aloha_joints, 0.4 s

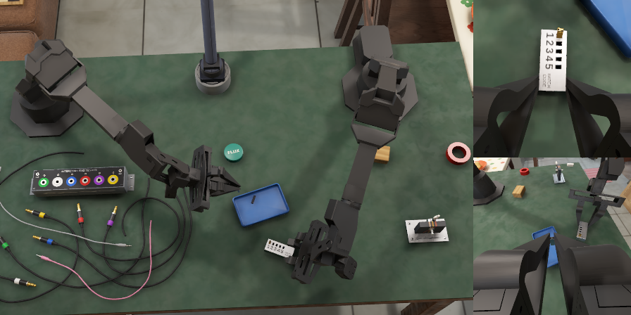R joints 47 29 74 50 43 112, 406 51 169, 4 80 -60, 100 -6 -1, 5. L joints 22 48 60 29 76 79, 526 182 13, -21 -43 -88, -91 42 2, 30. Camera 932 60 1441, -43 0 -90, 4 100 -2
[0.377, 0.833, 1.054, 0.509, 1.332, 1.380, 0.45, 0.814, 0.515, 1.292, 0.875, 0.747, 1.958, 0.07]

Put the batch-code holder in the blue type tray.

[0.425, 0.699, 1.159, 0.507, 1.272, 1.513, 0.30, 0.814, 0.515, 1.291, 0.875, 0.747, 1.958, 0.00]
